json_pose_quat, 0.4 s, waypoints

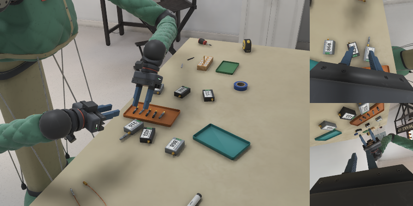R 506 -305 188, 40 88 -26, -88 45 14, 28. L 542 -148 120, -10 -61 -78, -92 36 -16, 45. Camera 949 -1106 767, -29 80 -53, 95 31 -5
{"right": {"position": [0.506, -0.305, 0.188], "rotation": [0.485, -0.378, 0.699, 0.365], "gripper": 0.028}, "left": {"position": [0.542, -0.148, 0.120], "rotation": [0.221, 0.508, -0.796, 0.243], "gripper": 0.045}}

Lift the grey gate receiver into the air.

{"left": {"position": [0.517, -0.123, 0.068], "rotation": [0.200, 0.548, -0.800, 0.137], "gripper": 0.054}}
